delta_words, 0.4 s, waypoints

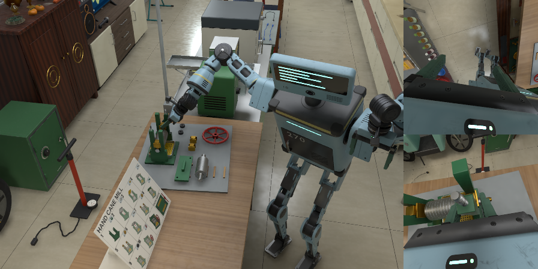R -247 1229 1670, -70 71 7, 11 0 99, 41. L 551 897 988, 0 100 0, -76 0 65, 110. Base. Camera 1390, -2 62 79, 100 3 0

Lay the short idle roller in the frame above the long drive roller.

R right 67 up 37 near 22 tipnear 3 cw 6 tipright 2 open 35 L right 0 B500500500
